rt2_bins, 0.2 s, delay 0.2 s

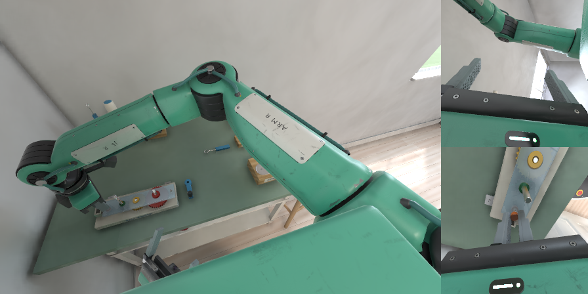R 423 253 66, 1 0 -100, -87 -50 -1, 13. L 239 56 97, 48 -52 70, -80 -59 11, 110. Base. Head -17 48. Camera 128 -21 546, 64 -20 -74, -29 -96 0

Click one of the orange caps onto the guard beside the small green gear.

0 128 127 128 128 128 128 254 128 128 128 128 128 128 0 128 128 128 128 128
